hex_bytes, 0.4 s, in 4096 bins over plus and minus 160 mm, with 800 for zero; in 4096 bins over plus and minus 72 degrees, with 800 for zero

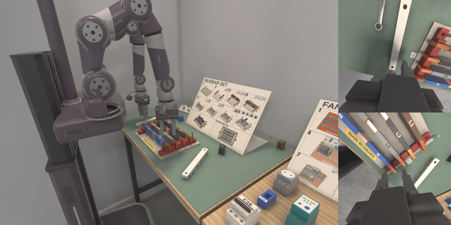R -26 388 716, 0 100 1, 100 0 4, 40. L -182 431 1040, 0 100 0, 60 0 -80, 40. Base. Camera 1361, -2 38 92, 100 6 0

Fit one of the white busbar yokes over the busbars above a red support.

404AC58DD8017FEA87944800800800800800800944800800800
